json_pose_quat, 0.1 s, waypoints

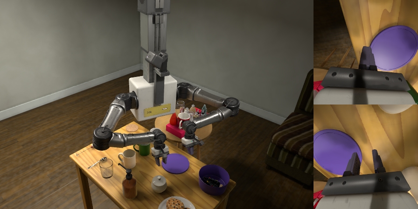R 435 -128 65, 25 1 -97, 5 -100 0, 34. L 426 86 67, 26 1 -96, 5 -100 0, 0. Base. Camera 1414 -614 1118, -78 36 -51, 41 91 2
{"right": {"position": [0.435, -0.128, 0.065], "rotation": [0.003, -0.992, -0.025, -0.126], "gripper": 0.034}, "left": {"position": [0.426, 0.086, 0.067], "rotation": [0.001, -0.991, -0.024, -0.133], "gripper": 0.000}, "base": [0.000, 0.000, 0.000]}

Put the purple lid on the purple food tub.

{"right": {"position": [0.436, -0.128, 0.063], "rotation": [0.003, -0.991, -0.025, -0.130], "gripper": 0.000}, "left": {"position": [0.426, 0.086, 0.065]}}
